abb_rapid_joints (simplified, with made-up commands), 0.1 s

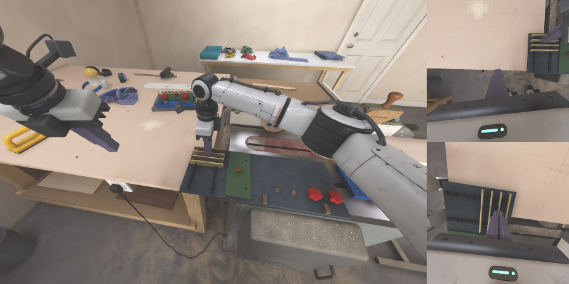R joints 85 1 -83 61 82 -93 -21, 530 19 957, 0 0 -100, 99 -16 0, 3. L joints 98 64 -70 127 93 -101 63, 408 260 1113, 31 0 -95, 0 -100 0, 0. Torso joints 402. Base. Head 0 44. Camera 152 0 1375, 72 0 -69, 0 -100 0
T_ROB_R: MoveAbsJ [85.0,1.2,-83.3,60.9,82.4,-93.4,-21.3], v10, fine, tool0;
T_ROB_R: g_MoveTo 2.7;
T_ROB_L: MoveAbsJ [97.8,64.0,-69.7,126.8,93.1,-101.4,62.6], v10, fine, tool0;
T_ROB_L: g_MoveTo 0.0;
Set_torso [401.8];
Set_base [0.0,0.0,0.0];
Set_head [0.0,44.0];

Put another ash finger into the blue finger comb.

T_ROB_R: MoveAbsJ [86.9,2.2,-81.7,62.2,83.4,-95.8,-20.6], v150, fine, tool0;
T_ROB_R: g_MoveTo 0.4;
T_ROB_L: g_MoveTo 0.4;
Set_base [-0.1,0.0,0.0];
Set_head [0.1,43.9];
